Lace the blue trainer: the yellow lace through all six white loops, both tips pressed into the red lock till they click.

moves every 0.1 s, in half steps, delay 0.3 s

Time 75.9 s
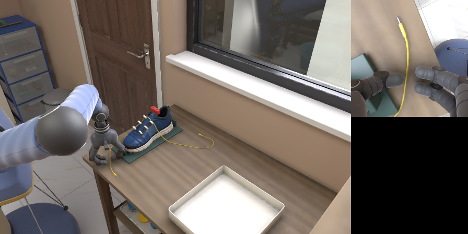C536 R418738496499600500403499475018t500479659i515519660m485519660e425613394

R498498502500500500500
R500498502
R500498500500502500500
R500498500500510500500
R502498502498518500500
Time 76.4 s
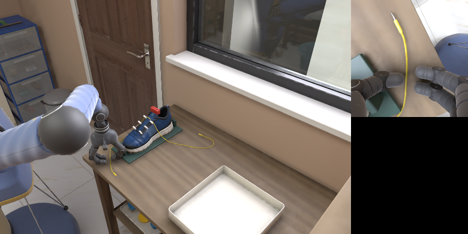C536 R418739497500600500402500480018t500479659i515519660m485519660e426613395

R504500502498522500500
R504500502500522500500e500502500
R500498502500514500500
hold
R498498502
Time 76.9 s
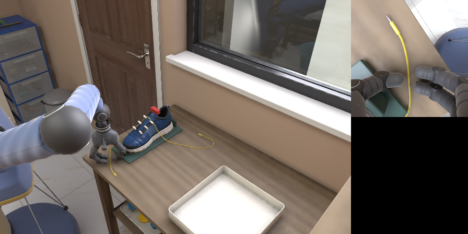C536 R419740497499600500400499494018t500479659i515519660m485519660e427613395

hold
hold
R498500500
R498504500500500498500
R498506500
R496504500
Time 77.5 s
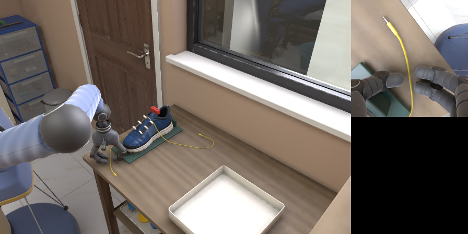C536 R419740497499600500400499498018t500479659i515519660m485519660e427613396

R496504500
R498506500
R498496502
hold
R498498500
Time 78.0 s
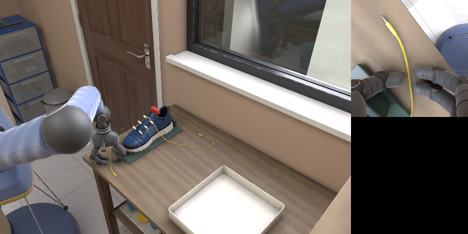C536 R419741497500600500400500498018t500479658i515519660m485519660e428614396

hold
hold
R498498502
Rt500506500i500495500m500495500
hold
Ri500495500m500495500
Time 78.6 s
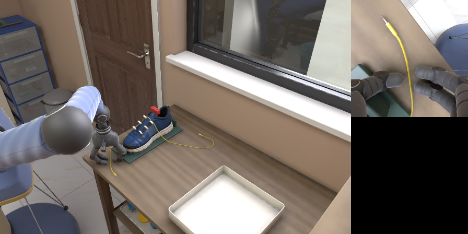C536 R419741497500600500400500498018t500479658i515519660m485519660e428614396

Rt500503500i500495500m500495500
Rt500503500i500495500m500495500
Rt500503500i500495500m500495500
Rt500504500i500495500m500495500
Rt500504500i500495500m500495500
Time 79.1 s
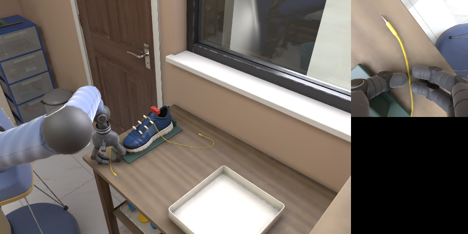C536 R419741497500600500400500498006t500485659i515513660m485513660e428614396

R498500500t500504500i500495500m500495500
Rt500504500i500495500m500495500
R498500502t500504500i500496500m500496500
Rt500504500
Rt500500499i500499500m500499500
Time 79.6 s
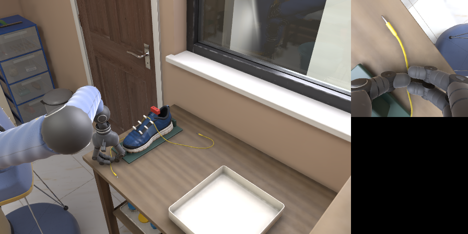C536 R419741497500600500400500498000t500490658i515506660m485506660e428614396

Rt500503498i500497498m500497498
R498500500t500505496i500495497m500495497
Rt500508495i500493496m500494496
hold
hold
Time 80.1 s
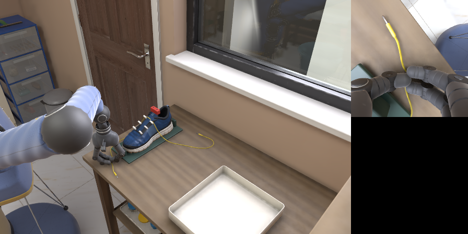C536 R419741497500600500400500498000t500491659i515505660m485504660e428614396

Rm500494497
hold
hold
hold
hold
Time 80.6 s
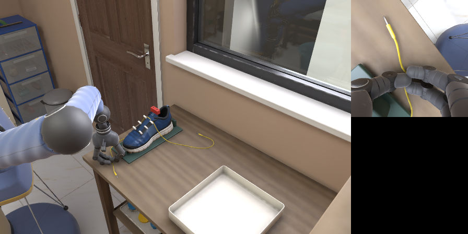C536 R419741497500600500400500498000t500492659i515504660m485504660e428614396

hold
hold
hold
hold
hold
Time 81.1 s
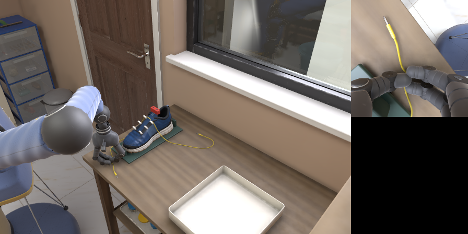C536 R419741497500600500400500498000t500492659i515504660m485504660e428614396

hold
hold
hold
hold
hold
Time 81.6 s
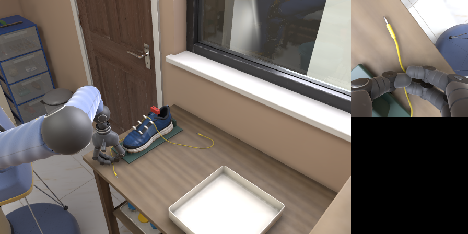C536 R419741497500600500400500498000t500492659i515504660m485504660e428614396

R498496500
R498490500
R496482498
R497468492
R497454488
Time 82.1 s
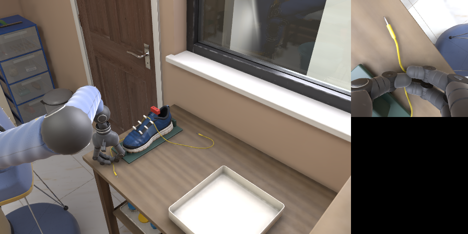C536 R419741496500600500400500498000t500492659i515504660m485504660e428614396

R493438487502500498500e464484460
R487428492504498498500e458480459
R474424517508496497500e463476474
R465426546511496495500
R461434564513496495500
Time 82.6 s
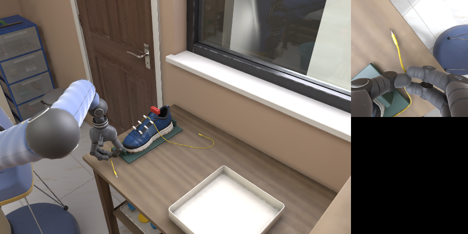C536 R419729494501600501400501498000t500492659i515504660m485504660e422611389

R462442572515494494500
R463450576515494494500e491474523
R466458585517494494500e496472534
R470468591517494494500e505476543
R475474594517494494500e510482551
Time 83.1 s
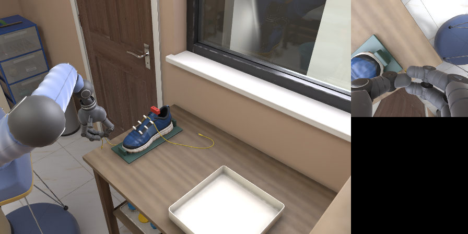C536 R410712508506599513400507493000t500492659i515504660m485504660e415602389

R477480596515496494500e514484556
R479482596515496494500e515486560
R477482596517494494500e513486562
R479480594517494494500e509486559
R489480595517494492500e512492558
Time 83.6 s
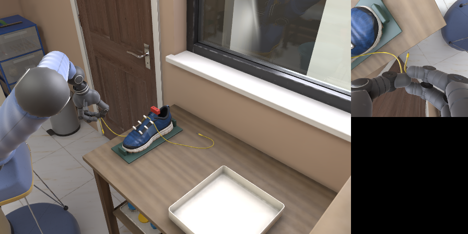C536 R403704533512596526402515490000t500492659i515504660m485504660e415593405

R503482597519494490500e516502552
R528484590521494488500e524514535
R552484576521494488500e531528513
R572484556521494488500e536540488
R585482534519494488500e534548464
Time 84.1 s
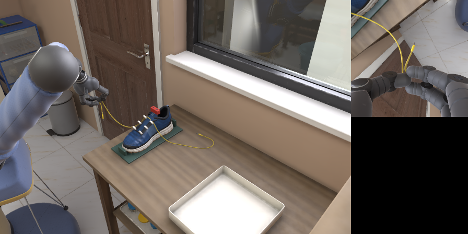C536 R401699559517590540404524487000t500492659i515504660m485504660e417588424

R589480500513496491500e527550437
R588480468509498495500e515548417
R580478447e507546404
R571476438e498544407
R568476433e492542409
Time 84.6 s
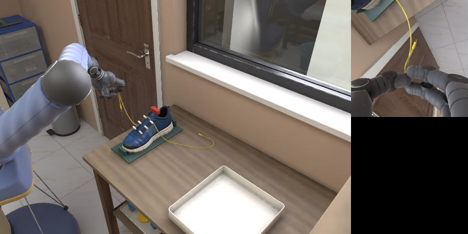C536 R422695568521582553407533487000t500492659i515504660m485504660e424596421

R564474431e488538412
R562474431e485538418
R560478430e483538422
R556484434e484538430
R551490439e487536440
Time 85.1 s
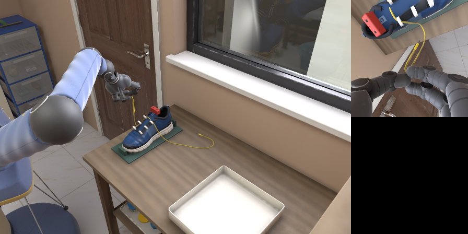C536 R442688550522581555407534487000t500492659i515504660m485504660e423607396

R538496448e489532451
R527500459e491526459
R511502471
R500502482
R497500492
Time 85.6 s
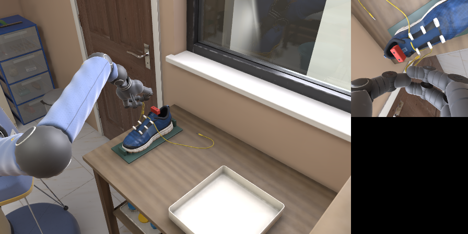C536 R456686533522581555407534487000t500492659i515504660m485504660e419616379

hold
hold
hold
hold
hold
